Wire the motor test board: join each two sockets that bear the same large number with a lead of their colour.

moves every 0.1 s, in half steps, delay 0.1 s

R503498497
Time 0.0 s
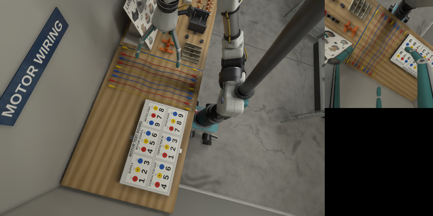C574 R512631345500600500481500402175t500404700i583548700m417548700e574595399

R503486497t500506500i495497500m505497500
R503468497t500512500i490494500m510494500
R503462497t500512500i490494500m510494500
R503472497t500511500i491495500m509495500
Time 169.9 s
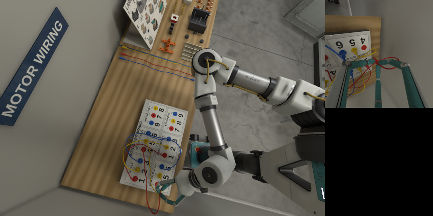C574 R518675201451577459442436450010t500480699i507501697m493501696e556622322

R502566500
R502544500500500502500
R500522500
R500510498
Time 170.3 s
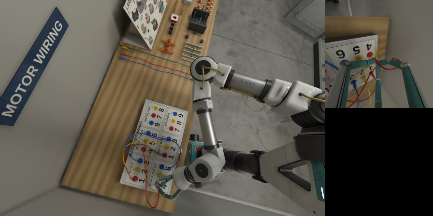C574 R518687202450576458442435451010t500481699i507501697m493501696e558629322

R500502498
hold
hold
hold
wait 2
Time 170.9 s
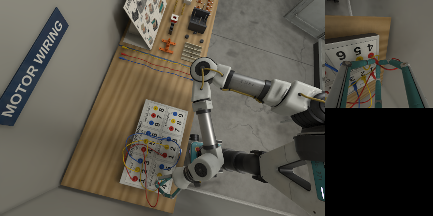C574 R518688202450576458442435451010t500481699i507501697m493501696e558629322

hold
R501500496
hold
hold
R502498498
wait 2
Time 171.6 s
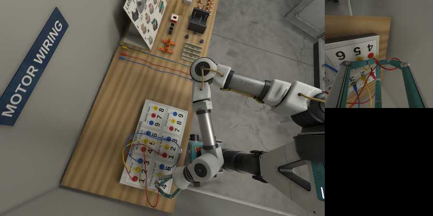C574 R518688201450576458442435451010t500481699i507501697m493501696e558629322

R502504500493500503500
R504510501489500506500
R503514503490500506500
R504514501
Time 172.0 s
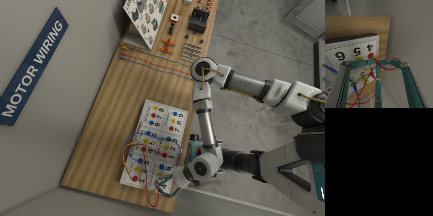C574 R518689202449573455443432453010t500481699i507501697m493501696e561633325

R502512498
R503512497
R502508498
hold
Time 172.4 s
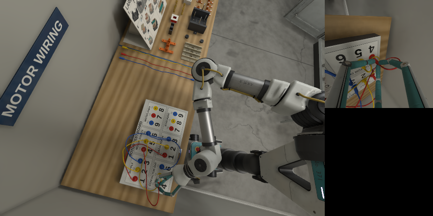C574 R518691202448572454444431454010t500481699i507502697m493501696e562634325

R502504498
hold
hold
hold
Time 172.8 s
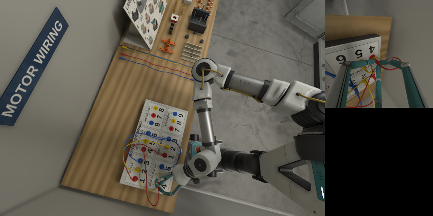C574 R518691202448572454444431454010t500481699i508502697m493502696e562635325

R502508498505500495500
R504518499510498490500
R506528501515496487500
R507538504515496487500e485480486
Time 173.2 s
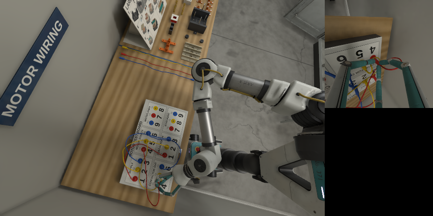C574 R519693202450575456443434452011t500481699i508504697m494504697e560633323

R509540506512498490500e492490492
R508542508
R507540506
R505534503
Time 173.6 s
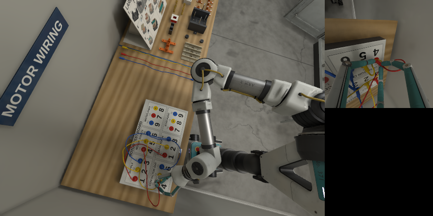C574 R520695203453578459442438448019t500481699i508512697m493513697e559631323

R498518498m512489496
R492500492
R490492490
R490490490
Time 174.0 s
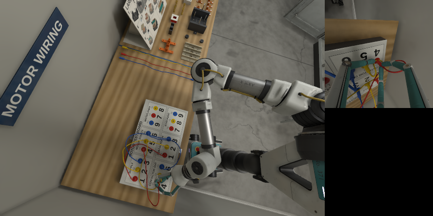C574 R519695202454579459441439448016t500479700i507508697m493508697e558630322

R495492493
hold
hold
hold
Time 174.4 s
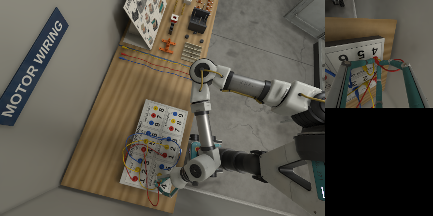C574 R519694202455580460440440447013t500478700i507504697m492505697e557629321

R504506501
R505510503m512496496
R505512503m512494496
Rm512492496
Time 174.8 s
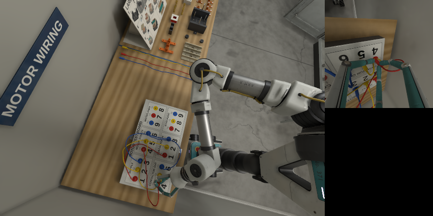C574 R519694202455579460441439447013t500479700i507505697m492505697e558630321

Ri487495495m512491495
hold
Ri488494495m512491495
hold
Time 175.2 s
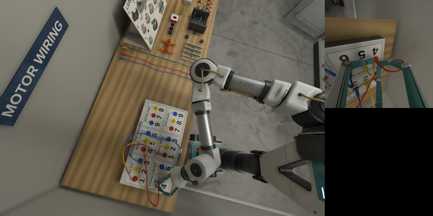C574 R519694202454579460441439447013t500479700i507505697m492505697e558630321

hold
R506516501
R507522504
hold
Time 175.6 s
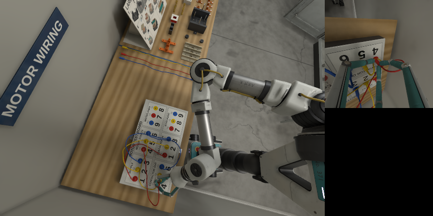C574 R519694202454579460441439447013t500479700i507505697m492505697e558630322

hold
hold
hold
R506526501
R505530503
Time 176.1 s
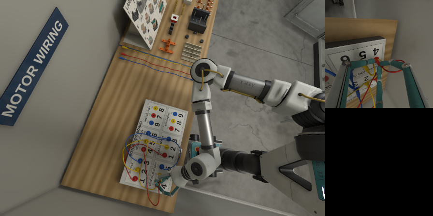C574 R519695203454579459441438448014t500480700i507507697m492506697e559631322

R507532504
hold
R504528501
hold
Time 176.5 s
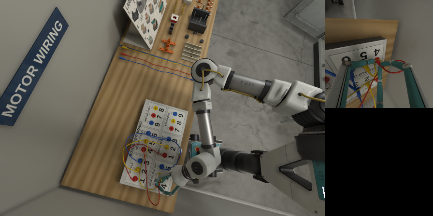C574 R520695203453578459442438448016t500480699i506509697m492509697e559631322

hold
R504532501
R506538501e504506501
R506540501
hold
R504536501
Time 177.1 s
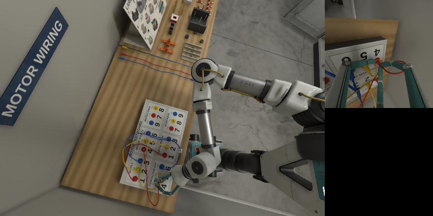C574 R520696203453578459442437448019t500480699i506512696m491511697e559631323

hold
hold
R506542501
R510546502
R509548504
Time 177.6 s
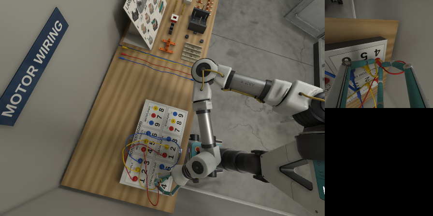C574 R520696203452577458442437448021t500480699i505513696m490514697e560632323

hold
hold
hold
R508550502
R510554502
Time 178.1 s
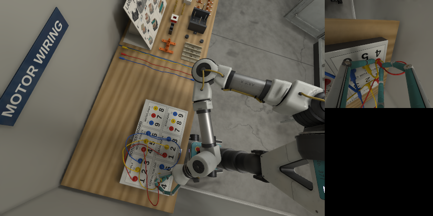C574 R520696203452577458443436448023t500480699i505515696m490515697e560633323

R510556502
hold
hold
Rt500483506m510491496
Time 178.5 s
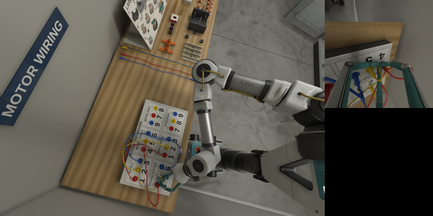C574 R522700204453578459441438448000t500494694i502504695m494505696e561634323

Rt500476507
Rt500475507
Rt500475507
R499530496t500475507
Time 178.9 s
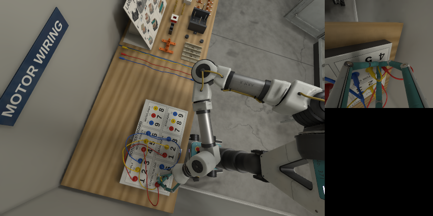C574 R522700204454579459441439447000t500493694i502502695m494503696e560633323

R490534490
R484540482t500475506
R482542482
Rt500475507
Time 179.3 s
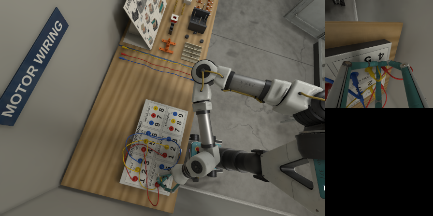C574 R521700203454579460441439447000t500491691i502501694m494501695e559633321

Rt500480507
hold
hold
R483544484
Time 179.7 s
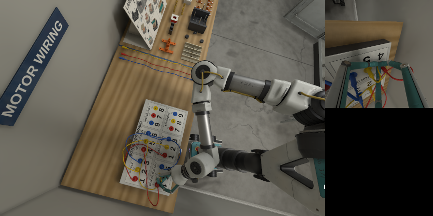C574 R521700203454579460441439447000t500492691i502501694m494501695e559633320

R476550478
R476550478t500483507
Rt500483507
hold
